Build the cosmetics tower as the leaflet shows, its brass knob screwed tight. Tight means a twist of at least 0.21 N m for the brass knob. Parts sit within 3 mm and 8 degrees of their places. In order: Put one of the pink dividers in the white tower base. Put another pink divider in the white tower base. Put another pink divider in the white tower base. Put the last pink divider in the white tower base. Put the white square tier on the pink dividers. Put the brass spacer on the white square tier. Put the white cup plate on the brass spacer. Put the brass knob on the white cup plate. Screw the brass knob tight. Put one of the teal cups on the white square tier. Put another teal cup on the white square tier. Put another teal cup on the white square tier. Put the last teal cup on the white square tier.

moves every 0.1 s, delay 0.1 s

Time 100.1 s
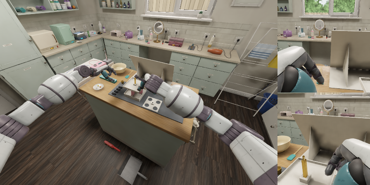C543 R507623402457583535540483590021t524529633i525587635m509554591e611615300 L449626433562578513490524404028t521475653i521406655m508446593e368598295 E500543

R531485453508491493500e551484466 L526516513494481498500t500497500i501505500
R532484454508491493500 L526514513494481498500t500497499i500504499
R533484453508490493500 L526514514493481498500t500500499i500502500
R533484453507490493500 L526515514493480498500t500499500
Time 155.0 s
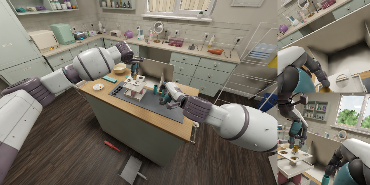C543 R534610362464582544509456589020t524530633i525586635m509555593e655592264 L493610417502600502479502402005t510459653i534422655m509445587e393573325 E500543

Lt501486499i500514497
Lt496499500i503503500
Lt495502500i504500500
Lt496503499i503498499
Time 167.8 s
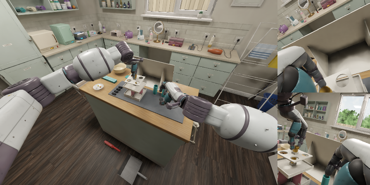C543 R534610362464582544509456589020t524530633i525586635m509555593e655592264 L493611417502600502479502402012t521464652i523418654m509445587e393573325 E500543

Lt499489498i502512498
Lt498489497i504512497
Lt497488497i505512497
Lt496487498i506513497
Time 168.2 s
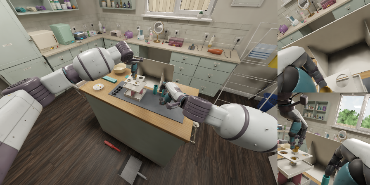C543 R534610362464582544509456589020t524530633i525586635m509555593e655592264 L493611417502600502479502402010t519463653i525419655m509445587e393573325 E500543

Lt495486498i505513497
Lt496485498i505514497
Lt498485498i503515497
Lt500485498i502515496
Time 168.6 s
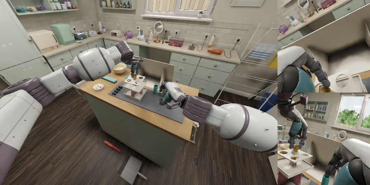C543 R534610362464582544509456589020t524530633i525586635m509555593e655592264 L493610417502600502479502402004t509458653i534422655m509445587e393573326 E500543

Li500514496
Lt496499500i503502499
Lt495503500i504499500
Lt496505500i502497500
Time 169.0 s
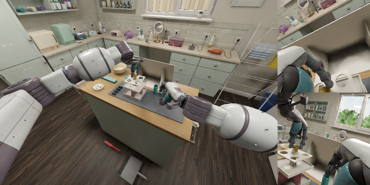C543 R534610362464582544509456589020t524530633i525586635m509555593e655592264 L493610417502600502479502402000t504454653i540426655m509445587e393573325 E500543

Lt503508500i497494500
L500500500t511510500i489491500
Lt517509500i484491500
Lt515505500i486496500
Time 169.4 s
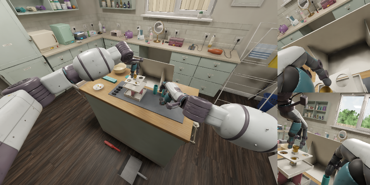C543 R534610362464582544509456589020t524530633i525586635m509555593e655592264 L493611417502600502479502402012t509464653i534418655m509445587e393573325 E500543

Lt509498499i492503499
Lt504491499i498510499
Lt502487498i501513498
Lt499488498i502512498
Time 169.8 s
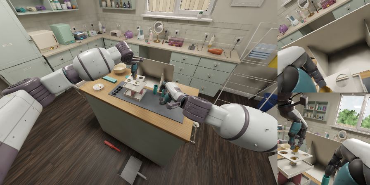C543 R534610362464582544509456589020t524530633i525586635m509555593e655592264 L493611417502600502479502402011t521464653i523419655m509445587e393573325 E500543

Lt498489497
Lt497488497i504512497
Lt496487498i505512497
Lt495486498i506513497
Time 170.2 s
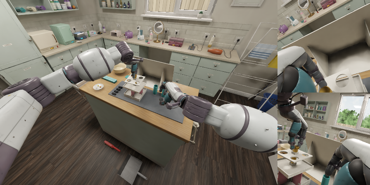C543 R534610362464582544509456589020t524530633i525586635m509555593e655592264 L493611417502600502479502402010t518463653i526419655m509445587e393573325 E500543

Lt496485498i506514497
Lt497485498i504515497
Lt499485498i502515496
Lt501486498i500515496
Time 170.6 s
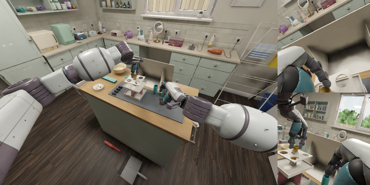C543 R534610362464582544509456589020t524530633i525586635m509555593e655592264 L493610417502600502479502402003t508458653i536423656m509445587e393573326 E500543

Lt496498500i503504499
Lt495501500i504500500
Lt496503500i504498500
Lt501505500i500495500
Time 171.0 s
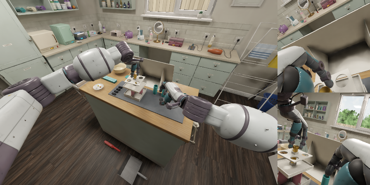C543 R534610362464582544509456589020t524530633i525586635m509555593e655592264 L493611417502600502479502402000t502456653i541425655m509445587e393573325 E500543

Lt508509500i492492500
Lt515510500i485491500
Lt516508500i484494500
Lt511502499i490500499
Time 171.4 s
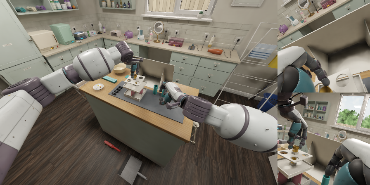C543 R534610362464582544509456589020t524530633i525586635m509555593e655592264 L493611417502600502479502402014t513465653i530416655m509445587e393573325 E500543

Lt506494499i496507499
Lt503488498i500513498
Lt499487498i501513498
Li502512498
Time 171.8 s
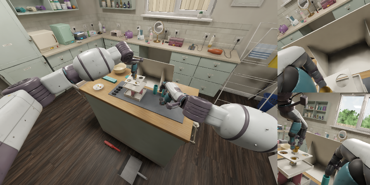C543 R534610362464582544509456589020t524530633i525586635m509555593e655592264 L493611417502600502479502402011t521463653i523419655m509445587e393573325 E500543

Lt498488497i504512497
Lt496488497i505512496
Lt496487497i506513496
Lt496486498i506514497
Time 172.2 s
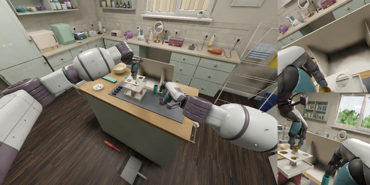C543 R534610362464582544509456589020t524530633i525586635m509555593e655592264 L493611417502600502479502402009t516462653i527420655m509445587e393573325 E500543

Lt497485498i505514497
Lt498484499i503515497
Li501515497
Lt496497500i503504500
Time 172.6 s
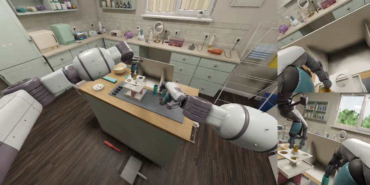C543 R534610362464582544509456589020t524530633i525586635m509555593e655592264 L493610417502600502479502402001t507456653i537424655m509445587e393573326 E500543

Lt496500500i503501500
Lt495502500i504499499
Lt498504500i501497499
Lt504508500i495493500
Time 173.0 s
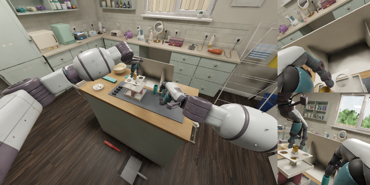C543 R534610361464582544509456589020t524530633i525586635m509555593e655592264 L493611417502600502479502402001t502457653i542425655m509445587e393573325 E500543

Lt513510500i488491500
Lt517509500i484492500
Lt514504499i488497499
Lt508497499i494504499
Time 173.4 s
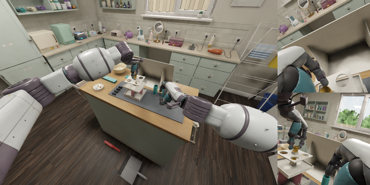C543 R534610362464582544509456589020t524530633i525586635m509555593e655592264 L493611417502600502479502402016t517466653i527415655m509445587e393573325 E500543

Lt503490498i498511498
Lt502487498i501513498
Lt499488498i502512498
Lt498488498
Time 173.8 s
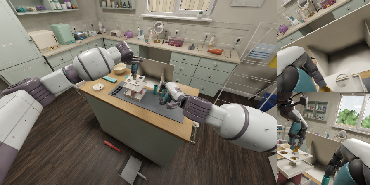C543 R534610362464582544509456589020t524530633i525586635m509555593e655592264 L493611417502600502479502402011t521463653i524419655m509445587e393573325 E500543

Lt497488497i504512497
Lt496487497i505513497
Lt495486498i506513497
Lt496485498i505514497
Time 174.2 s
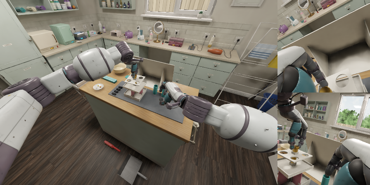C543 R534610362464582544509456589020t524530633i525586635m509555593e655592264 L493611417502600502479502402009t516462653i529420655m509445587e393573325 E500543

Lt497484498i504515497
Lt499485498i502515497
Lt501485498i500515496
Lt496498499i503503499
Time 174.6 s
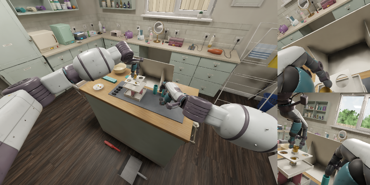C543 R534610362464582544509456589020t524530633i525586635m509555593e655592264 L493610417502600502479502402001t507456653i538425656m509445587e393573326 E500543

Lt494501500i504499500
Lt495503500i503498500
Lt501506500i498495500
Lt510509500i491492500
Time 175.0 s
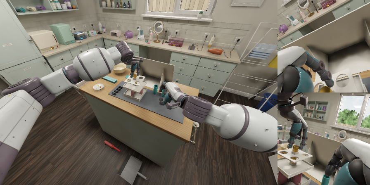C543 R534610361464582544509456589020t524530633i525586635m509555593e655592264 L493611417502600502479502402002t501457653i542424655m509445587e393573325 E500543

Lt517510500i485491500
Lt516507500i485494500
Lt510500499i491501499
Lt505492498i497508498
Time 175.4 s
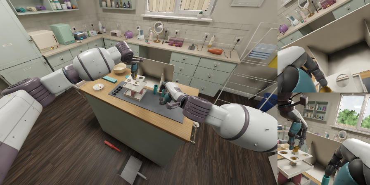C543 R534610362464582544509456589020t524530633i525586635m509555593e655592264 L493611417502600502479502402016t519467653i525415655m509445587e393573325 E500543

Lt502487498i500513498
Lt499488498i501513498
Lt498489498i502512498
L500501500t497488497i504512497
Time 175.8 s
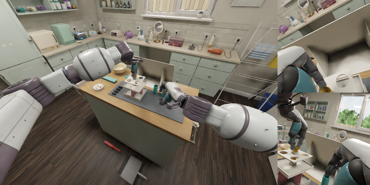C543 R534610362464582544509456589020t524530633i525586635m509555593e655592264 L493611417502600502479502402010t520463653i523419655m509445587e393573325 E500543

Lt496488497i505512496
Lt495486498i506513497
Lt495485498i506514497
Lt496484498i505515497
